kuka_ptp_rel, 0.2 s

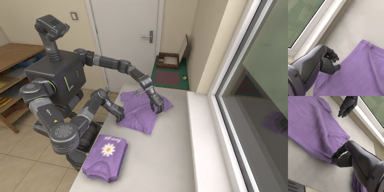R joints 90 37 -99 130 -136 87 -84, 407 -88 43, -5 -1 -100, 100 2 -5, 0, tips 15 41 125, 21 51 126, 7 53 126, -12 47 122, -27 49 109. L joints 81 12 -72 67 55 -63 25, 649 -9 71, 0 0 -100, -88 48 0, 14, tips 15 -32 124, 21 -61 125, 4 -62 126, -12 -62 122, -28 -64 109. Torso joints 221. Base. Camera 666 -626 749, -12 74 -66, 99 16 1

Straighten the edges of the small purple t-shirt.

R: PTP_REL {A1 0.12, A2 -0.01, A3 0.09, A4 0.09, A5 0.12, A6 0.11, A7 0.01}
L: PTP_REL {A1 0.85, A2 -3.84, A3 -2.18, A4 -2.31, A5 0.26, A6 1.00, A7 1.06}
L: GRIP(14.0)
